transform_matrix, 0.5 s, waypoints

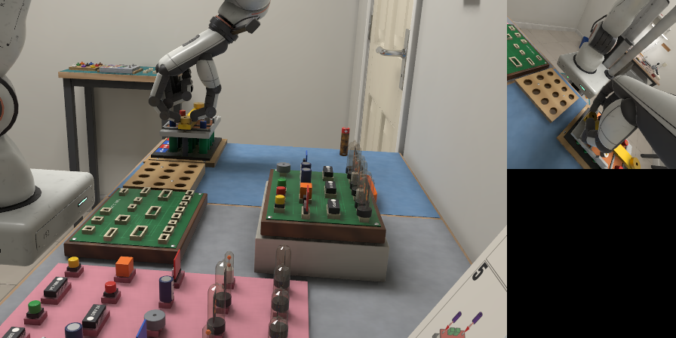R 378 201 88, 0 0 -100, -96 -29 0, 7, tips 24 47 154, 25 86 156, 9 64 89, -14 61 79, -31 60 72. Base. Camera 610 -862 338, -8 95 -31, 100 9 4
matrix: 0.294 -0.956 0.004 0.378 -0.956 -0.294 -0.001 0.201 0.002 -0.004 -1.000 0.088; gripper: 0.007; thumb: 0.024 0.047 0.154; index: 0.025 0.086 0.156; middle: 0.009 0.064 0.089; ring: -0.014 0.061 0.079; little: -0.031 0.060 0.072
base: 0.000 0.000 0.000

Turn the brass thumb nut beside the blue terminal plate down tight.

matrix: 0.133 -0.991 0.006 0.378 -0.991 -0.133 -0.002 0.201 0.003 -0.006 -1.000 0.086; gripper: 0.000; thumb: 0.032 0.067 0.143; index: 0.028 0.069 0.148; ring: -0.014 0.062 0.079
